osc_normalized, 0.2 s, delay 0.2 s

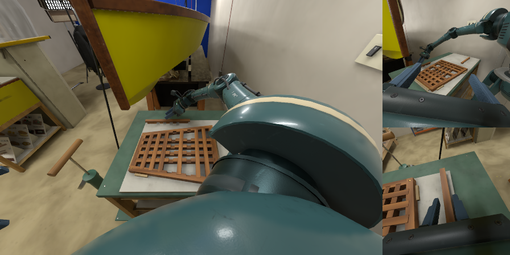R 585 -485 72, 61 48 -63, 62 -79 0, 30. L 446 97 294, -25 -97 -7, -94 26 -21, 110. Base. Head -53 43. Camera 79 -66 571, 44 -58 -69, -80 -60 0

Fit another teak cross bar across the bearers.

[-0.004, -0.001, -0.083, 0.000, 0.000, 0.000, 0.46, 0.000, 0.000, 0.000, 0.000, 0.000, 0.000, -1.00, 0.000, 0.000, 0.000, 0.000, 0.000]
